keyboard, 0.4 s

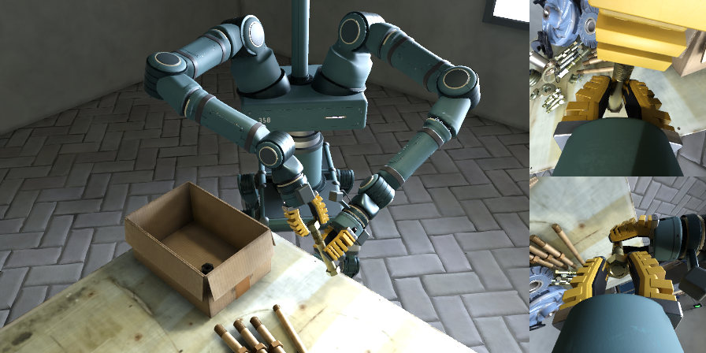R 87 747 883, 40 86 -30, 83 -21 52, 28. L 120 812 862, -67 41 -62, -43 47 78, 16. Camera 933, -2 57 82, 100 3 0

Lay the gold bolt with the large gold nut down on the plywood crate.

R> f1 i19 e42 l14 x5 L> x9
